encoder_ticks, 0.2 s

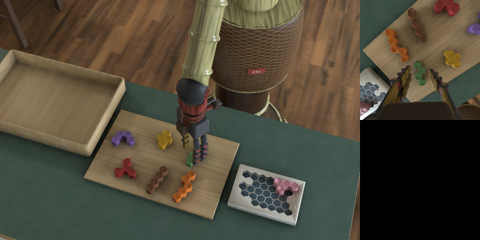R joints 25 40 6 103 1 31 31, 563 -250 63, 0 1 -100, -84 -54 0, 53. Torso joints 249. Camera 1428 -314 1350, -61 2 -80, 5 100 -1
2337,2507,2112,3218,2057,2399,2406,53,249

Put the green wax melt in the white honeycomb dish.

2336,2508,2113,3219,2056,2398,2406,53,249
